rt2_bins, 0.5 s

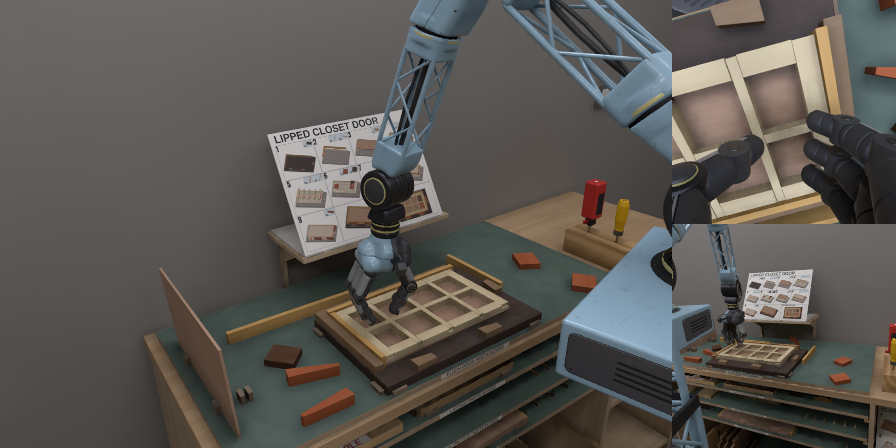R 635 13 960, 3 6 -100, 54 84 6, 38, tips 0 -32 176, 30 30 178, 0 30 179, -30 30 178. Base. Camera -25 807 1610, 64 -65 -40, -72 -69 -5

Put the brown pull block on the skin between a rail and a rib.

0 152 166 136 126 129 23 139 128 120 128 128 136 128 128 136 128 128 136 128 128 128 128
